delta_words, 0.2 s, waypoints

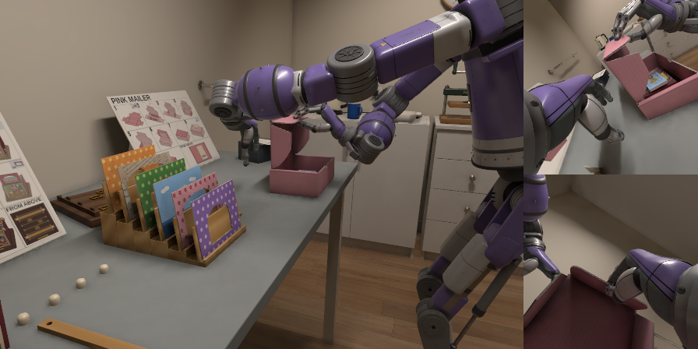R 109 146 1121, -96 14 26, -13 -99 3, 0, tips 16 44 122, 19 57 125, 3 57 125, -13 57 123. L -32 228 1027, 7 97 25, -24 26 -93, 65, tips 15 -7 124, 21 -87 126, 4 -87 125, -13 -88 121. Base. Camera 1146, 0 27 96, 100 0 0

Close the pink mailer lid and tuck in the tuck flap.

R left 1 down 9 away 2 tipaway 1 tipleft 3t503526486i501482492m501490496r501492497 L away 1 open 1t500500500i500500500m500500500r500501500 B500500500
